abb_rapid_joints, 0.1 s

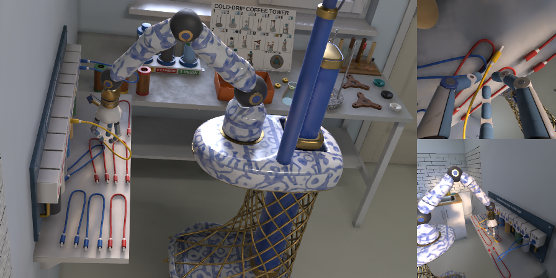R joints -11 42 -19 105 16 34 144, 525 -51 59, 3 -7 -100, -95 -31 -1, 23, tips 0 -19 147, 17 10 147, -17 10 147. Torso joints 561. Base. Camera 508 1518 1253, -17 -79 -59, -98 11 14
MoveAbsJ [-10.7,41.8,-19.3,105.2,16.4,33.8,144.4], vmax, fine, tool0;
g_MoveTo 22.5;
Set_thumb [0.0,-18.8,146.5];
Set_index [16.8,9.6,146.9];
Set_middle [-17.1,9.6,146.9];
Set_torso [561.0];
Set_base [0.0,0.0,0.0];

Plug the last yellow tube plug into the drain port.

MoveAbsJ [-8.8,42.3,-18.1,104.7,17.2,34.4,142.8], vmax, fine, tool0;
g_MoveTo 22.3;
Set_thumb [0.0,-19.7,146.6];
Set_index [16.7,9.6,146.9];
Set_middle [-17.0,9.6,147.0];
Set_base [0.2,0.0,0.0];
